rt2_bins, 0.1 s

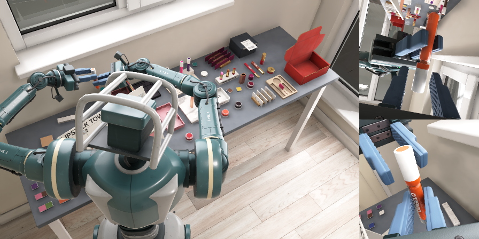R 523 202 336, -10 95 -29, 99 11 0, 15. L 515 212 387, 51 -80 -32, 84 54 -1, 31. Base. Camera -455 -101 1366, 60 -3 -80, -1 -100 2

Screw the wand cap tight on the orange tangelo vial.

0 128 128 128 128 128 128 255 128 128 130 148 140 128 183 128 128 128
